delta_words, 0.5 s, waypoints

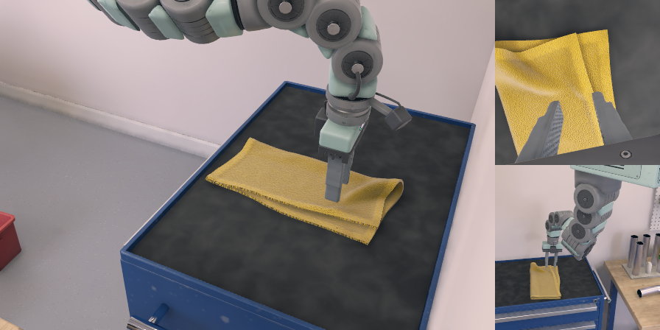R 162 531 694, 3 100 9, -43 10 -90, 37. Camera 1555, 1 58 82, 100 -2 0

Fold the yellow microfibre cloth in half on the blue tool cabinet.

R right 62 down 9 near 31 tipnear 2 ccw 9
